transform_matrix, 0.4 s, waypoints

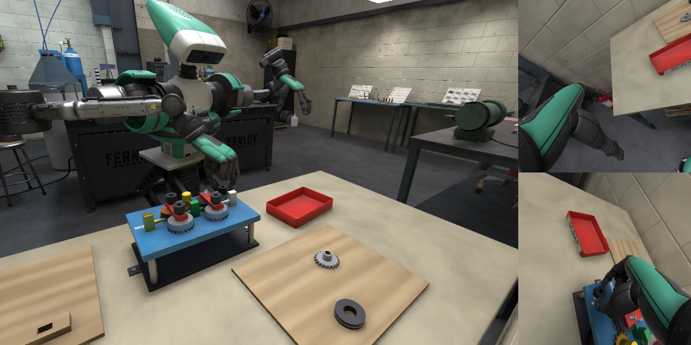R 423 -242 112, 0 0 -100, 89 46 0, 16, tips 14 25 124, 15 69 125, 7 44 65, -10 42 56, -22 41 51. L 379 228 252, 1 0 -100, -100 0 -1, 96, tips 15 12 123, 21 -106 124, 4 -106 125, -13 -107 122, -28 -104 102. Base. Camera 828 -694 383, -51 78 -36, 83 55 3
right matrix: -0.457 0.890 0.001 0.423 0.890 0.457 -0.004 -0.242 -0.004 -0.001 -1.000 0.112; gripper: 0.016; thumb: 0.014 0.025 0.124; index: 0.015 0.069 0.125; middle: 0.007 0.044 0.065; ring: -0.010 0.042 0.056; little: -0.022 0.041 0.051
left matrix: 0.000 -1.000 0.006 0.379 -1.000 0.000 0.000 0.228 0.000 -0.006 -1.000 0.252; gripper: 0.096; thumb: 0.015 0.012 0.123; index: 0.021 -0.106 0.124; middle: 0.004 -0.106 0.125; ring: -0.013 -0.107 0.122; little: -0.028 -0.104 0.102
base: 0.000 0.000 0.000

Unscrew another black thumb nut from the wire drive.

right matrix: 0.220 0.975 -0.007 0.427 0.975 -0.220 -0.008 -0.249 -0.010 -0.005 -1.000 0.153; gripper: 0.017; thumb: 0.015 0.025 0.124; middle: 0.007 0.044 0.073; ring: -0.010 0.041 0.064; little: -0.022 0.041 0.057
left matrix: 0.001 -1.000 0.000 0.379 -1.000 -0.001 0.000 0.228 0.000 0.000 -1.000 0.252
